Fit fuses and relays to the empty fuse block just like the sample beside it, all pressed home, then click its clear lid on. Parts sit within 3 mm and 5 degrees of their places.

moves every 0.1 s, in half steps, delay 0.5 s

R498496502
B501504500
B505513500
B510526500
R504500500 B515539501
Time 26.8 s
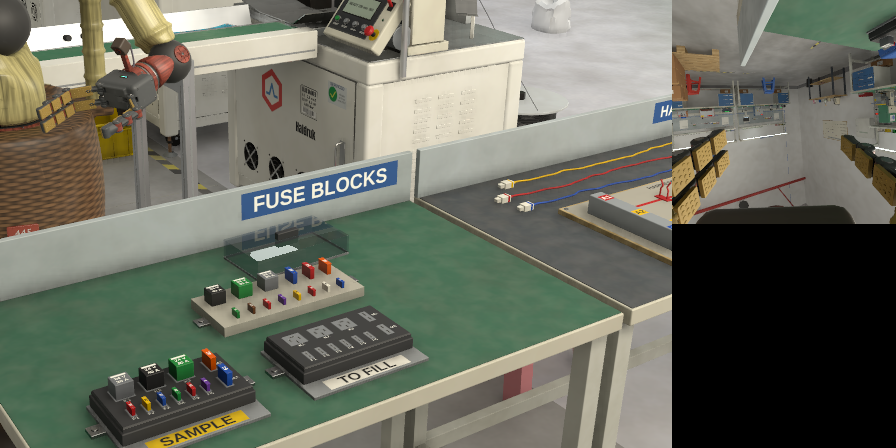C524 R388642668453521414587498451132e358545744

B518551501
B521558501
B522562501
B523562501
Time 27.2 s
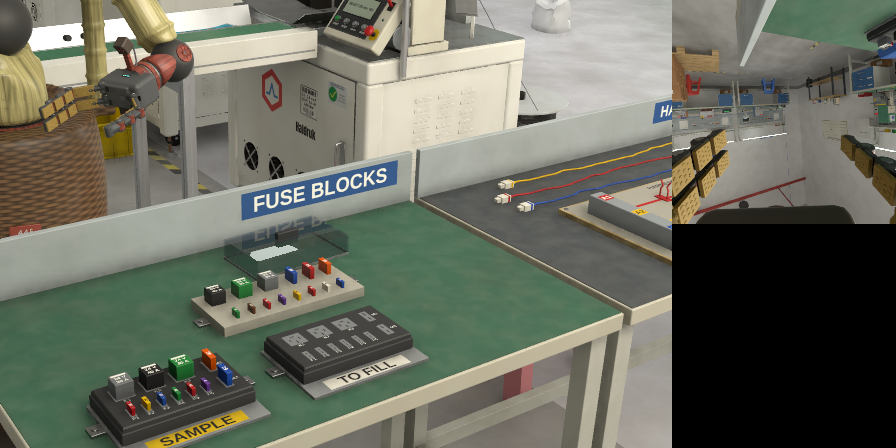C524 R392642668453521414587497451132e363545744

B521559501
B519552501
B515542501
B511530501
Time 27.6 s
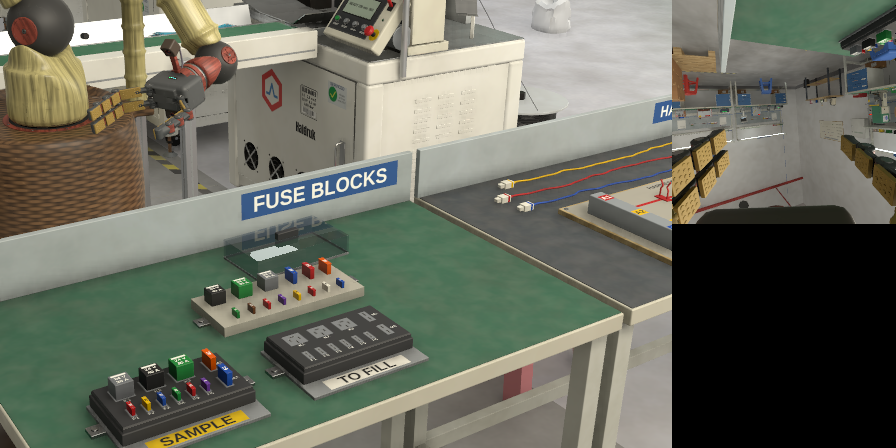C524 R417642669453521414587498451132e386545745

B506516500
hold
hold
hold
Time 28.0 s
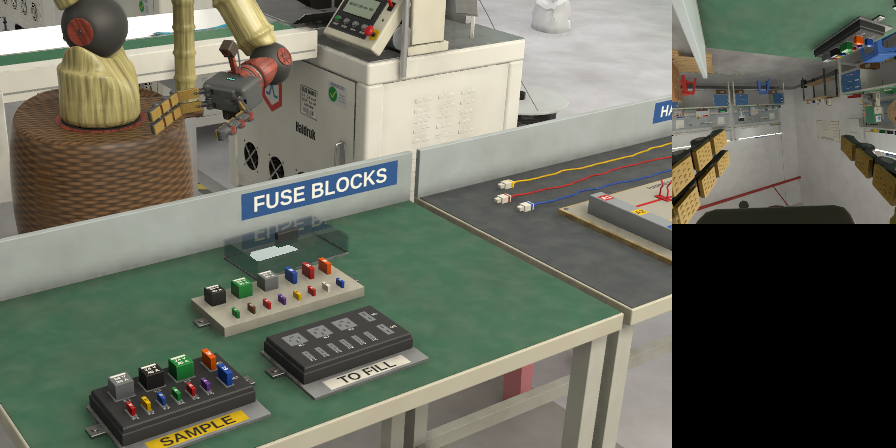C524 R440642670453521414587498452132e408545746

hold
R504498502
R498498502
R488500499502504496500
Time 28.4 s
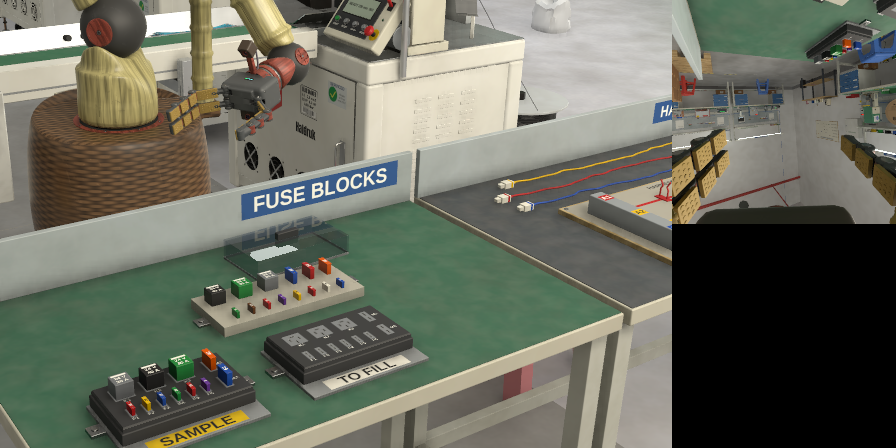C524 R443642670453521414587498451132e412545746

R480504498507510493500
R472508496511516487500
R466512497514524479500
R460516499516530473500
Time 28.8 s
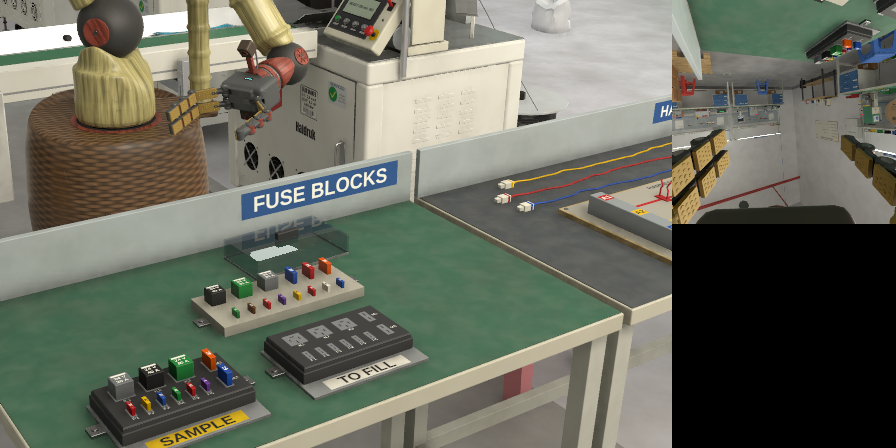C524 R444642670453521414588498452132e413545746

R460518503521536468500
R459522507521540462500
R465520511522546456500
R473518514520550450500
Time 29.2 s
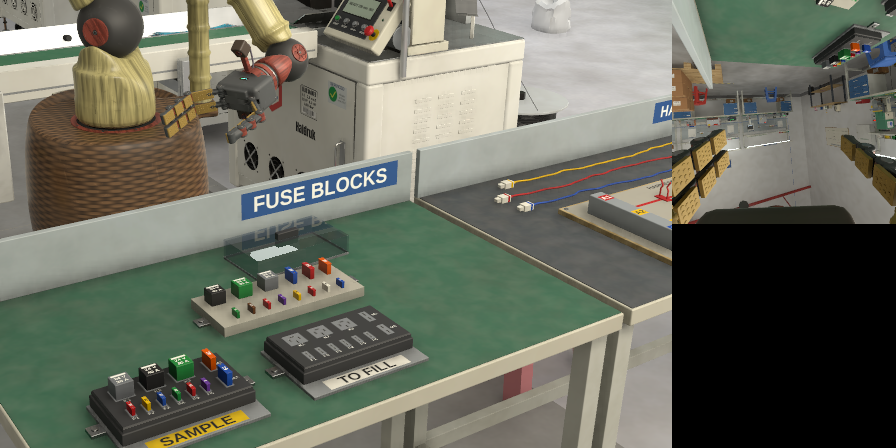C524 R439644669447530421582494442132e411543745

R487514513519554445500
R501506510515558441500
R516498503511560439500
R527486492505560436500
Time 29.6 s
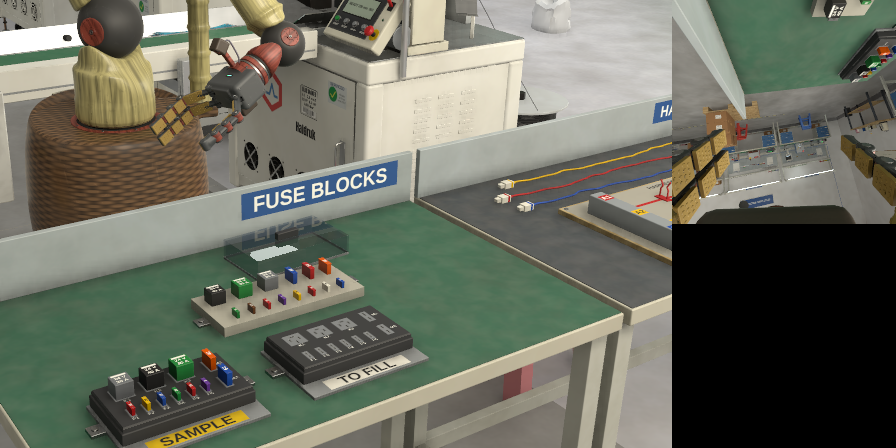C524 R432649670439555443560485421132e405540744

R532474481501562436500
R537462467497560438500
R536452455495558439500
R533444445491556443500
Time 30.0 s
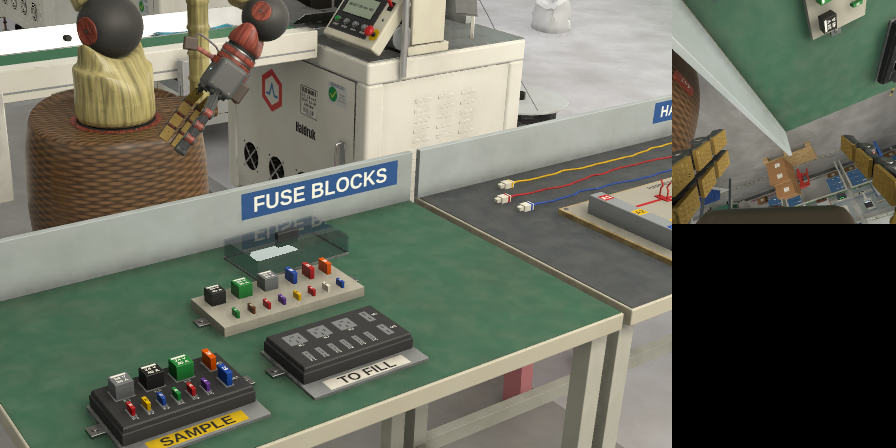C524 R432651672450582473516478404132e397535744

R526436436488554447500
R518434435488550453500
R507436436487544461500
R501442442489536467500
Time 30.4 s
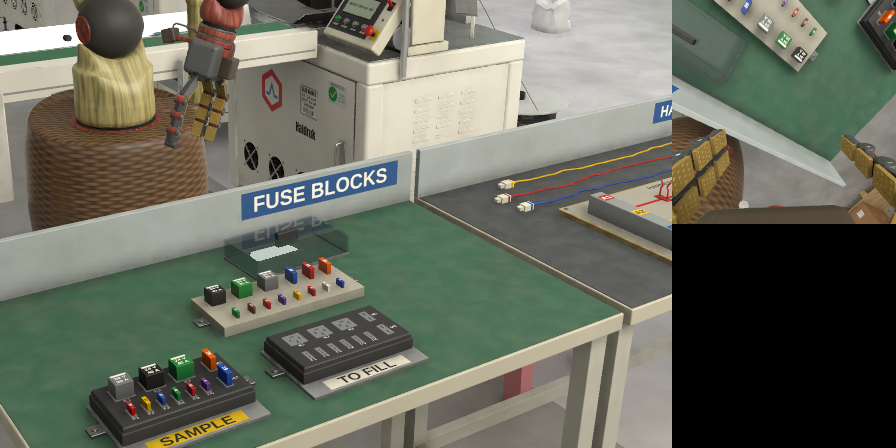C524 R439645665481597487465481408132e391533748

R498448450490530473500
R495460461492522479500
R494474475493514487500
R495486490
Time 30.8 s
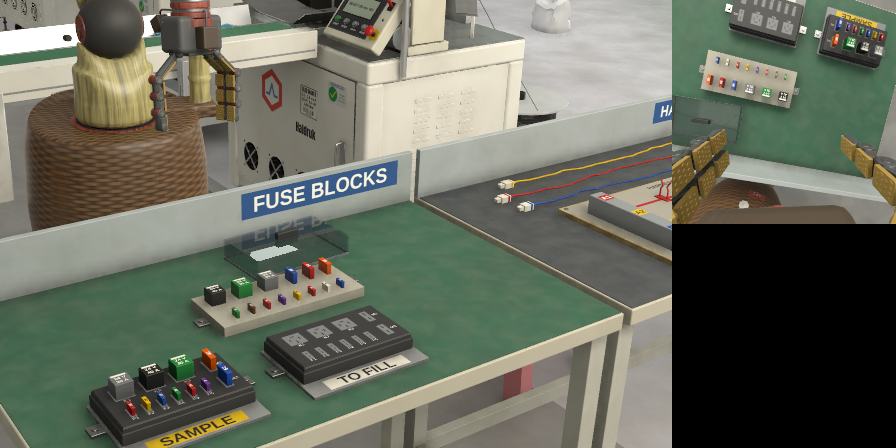C524 R443633652509598481430492429132e387531752

R496494500498502498500
R498496502
hold
hold
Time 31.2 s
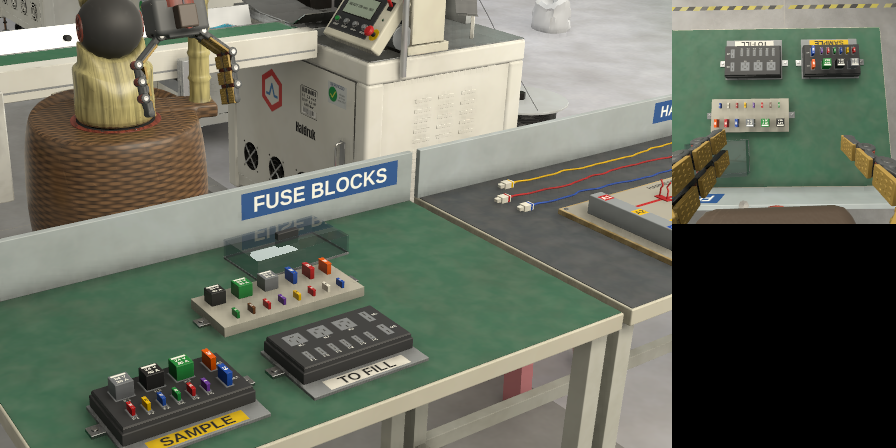C524 R443625643519594473419500442132e386531754

hold
R496498502
R494496501
hold
Re510424479
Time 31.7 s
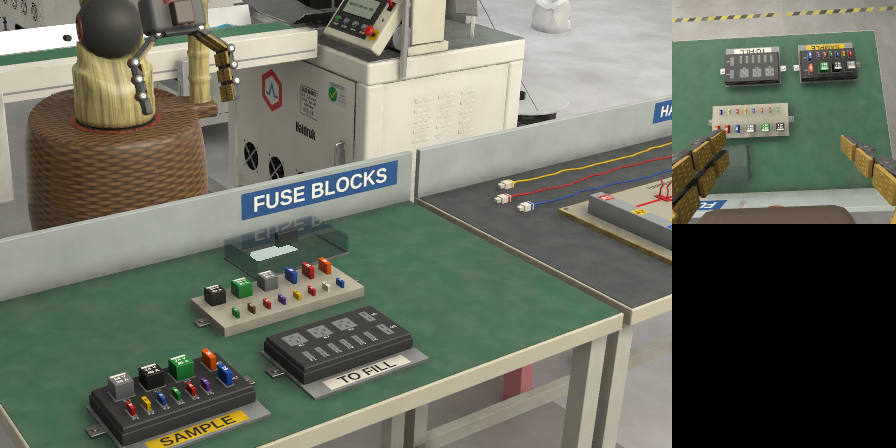C524 R443624643520594472418500443132e386531754

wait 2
R498500502
R498506502e500510498
R496518502e500522498
R496530502e500536498
R498540502e500542498
R498550502e502546496
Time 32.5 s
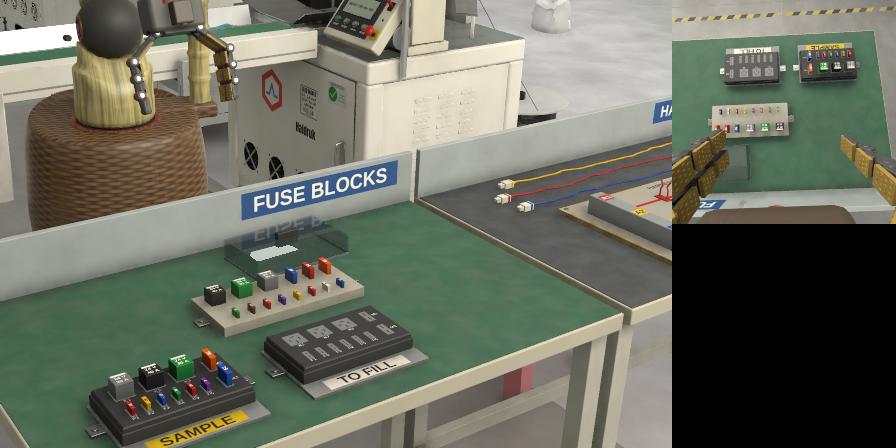C524 R443624643520594472418500443132e386531754

R498552502e502546496
R496546502e502544496
R496540502e500542498
R496536502e500540498
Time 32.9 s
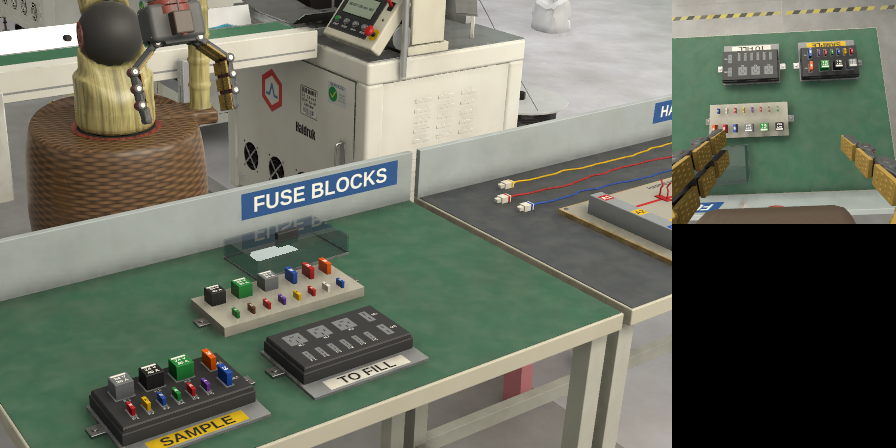C524 R443630643520594472418500443132e386537754

R498536502e502540496
R498536502e502540496
R498536502e502540496
R498536502e500540498
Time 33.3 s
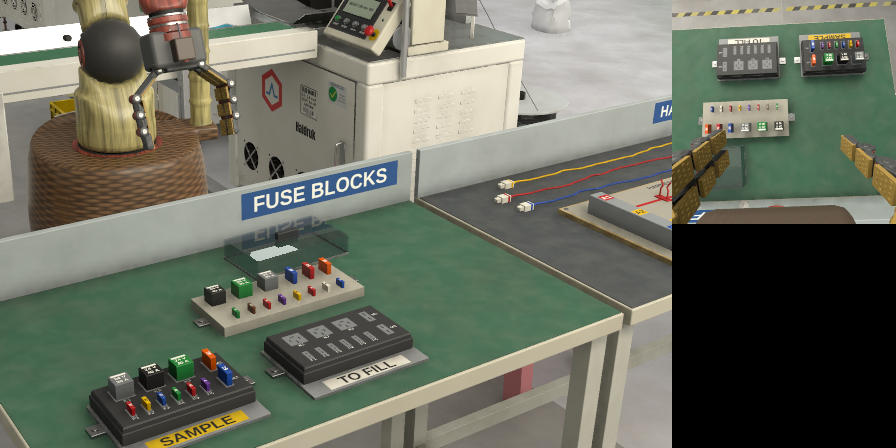C524 R443641643520594472418500443132e386546754

R498536500e500540498
R496536500e502540498
R496534502e500538498
R498534502e500536498
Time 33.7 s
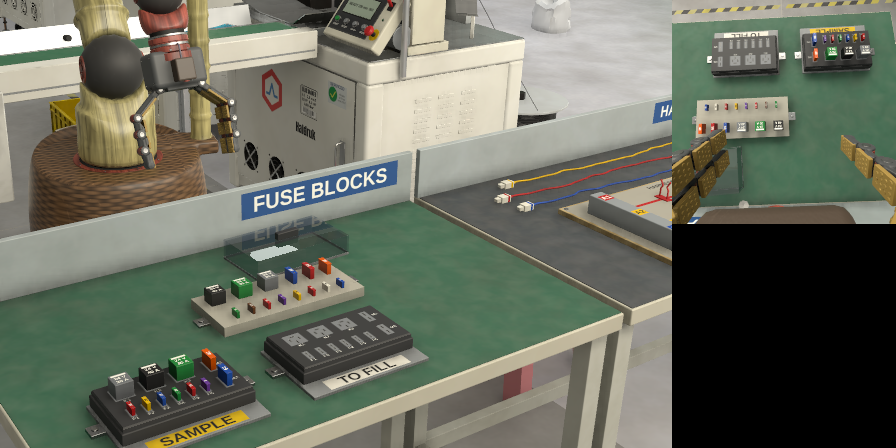C524 R443649643520594472418500443132e386554754

R498534502e502536496
R498534502e502536496
R496530502e500536498
R498530502e500536498
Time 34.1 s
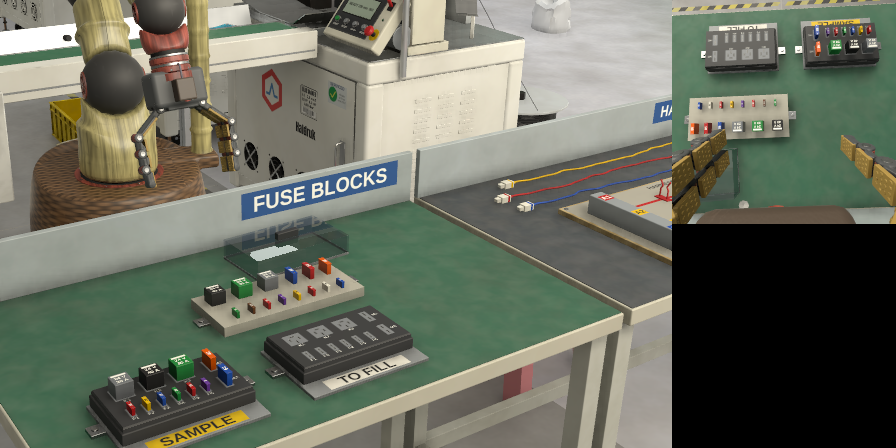C524 R443656643520594472418500443132e386562754

R498530500e502536498
R498532500e502536496
R496534500e502536496
R498532502e500534498
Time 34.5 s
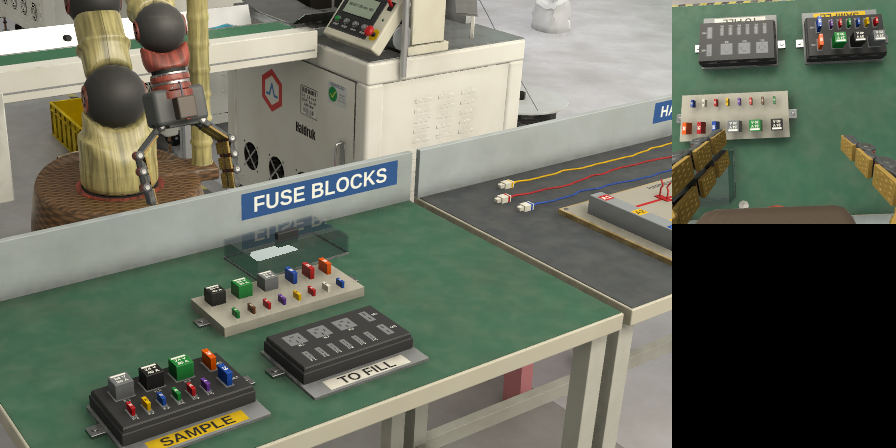C524 R443664643520594472418500443132e386569754

R498526502e500532500
R498514502e500528500
hold
hold
